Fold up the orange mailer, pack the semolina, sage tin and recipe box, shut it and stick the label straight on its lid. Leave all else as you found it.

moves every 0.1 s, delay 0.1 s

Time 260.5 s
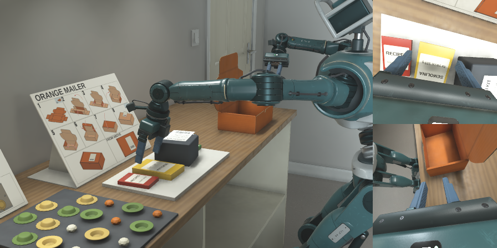C516 R597594781469571436410500543035e684565789 L471623596477597511543500591097e555564567

L501512501
L501515501
L501517500
L500515500
L500510500
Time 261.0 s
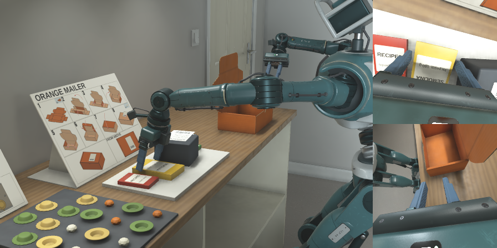C516 R597594781469571436410500543035e684565789 L472631596477597511542500591097e555567567

hold
L500500500
L500500500500500500460
L500500500500500500460
L500500500500500500460
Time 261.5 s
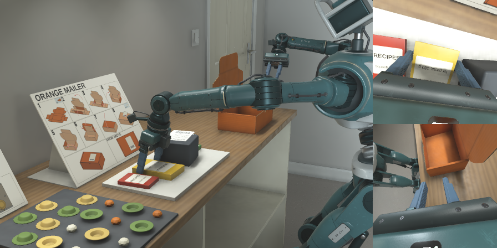C516 R597594781469571436410500543035e684565789 L472632596477597511542500591090e555567567

L500500500500500500490
L500500500500500500490
L500500500500500500490
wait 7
R501500501
hold
R500500500
hold
L500496499
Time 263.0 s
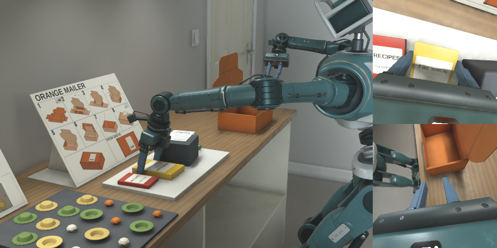C516 R597594781469571436410500543035e684565789 L472632596477597511542500591090e555567567

L500477500
L500456501
L503444504e504478500
L507448508e504480500
L517466521e504487497
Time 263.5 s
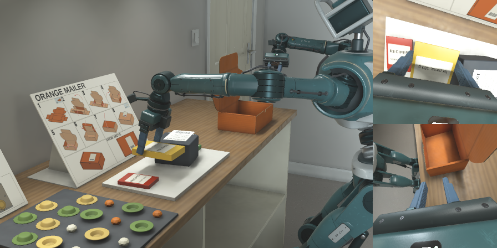C516 R597594781469571436410500543035e684565789 L473614597476596511542500591090e556562566

L527484534500501500500e506493493
L532494541500509500500e506496493
L534498543500518500500
L535501545500523499500
L535501545500524499500
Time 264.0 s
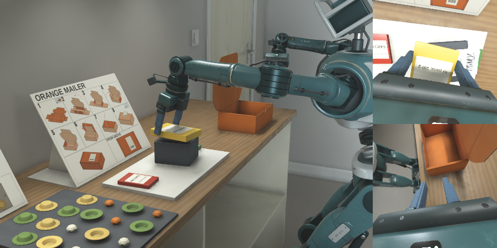C516 R597594781470571436410500543035e684565789 L489607619479596516561501579090e559558563

L535501545500524499500
L535501544500524500500e496495508
L535501544500525499500e494494511
L535500543500524499500e493494513
L535500544500524499500e491494517
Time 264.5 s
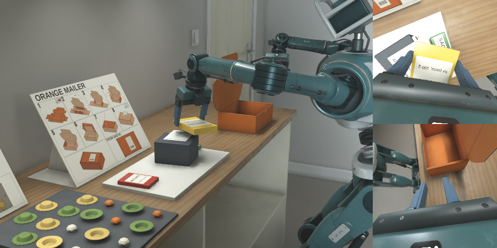C516 R597594781469571436410500543035e684565789 L508608643488597523590500544090e556556568

L535500544500524500500e490495520
L536500544501524500500e489495523
L536501543500524500500e489494526
L535500543500524500500e489494529
L536501543500524499500e489495533
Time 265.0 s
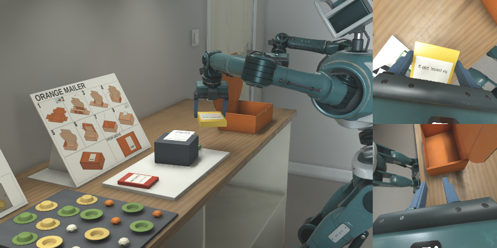C516 R597594781470571436410500543035e684565789 L527608667499597526600501500090e550553581

L535500542500524499500e490496535
L535500542500524500500e491497538
L533500543500522500500e493497539
L533500544500519500500
L529500546500511500500
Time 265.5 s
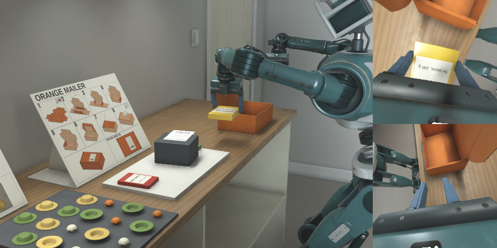C516 R597594781470571436410500543035e684565789 L543609688510597524593500463090e546551598

L525500548501504500500
L522499549
L522500549
L522499550e512497551
L522499550e516498551
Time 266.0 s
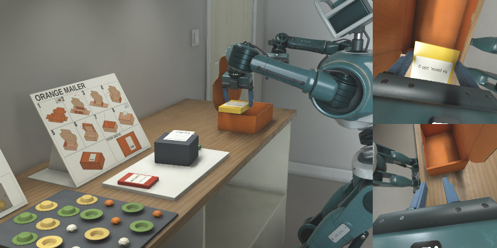C516 R597594781470571436410500543035e684565789 L555609714512597523590500456090e546551624

L521499550e519501550
L521499550
L521499550
L519500546
L512499528
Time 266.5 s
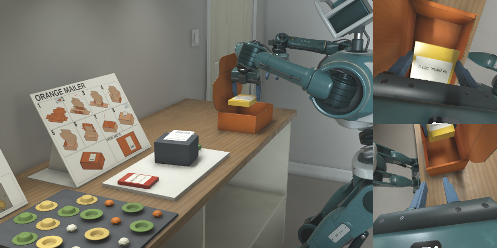C516 R597594781470571436410500543035e684565789 L567609741512597523590499456090e557552651

L504499510
hold
hold
hold
hold
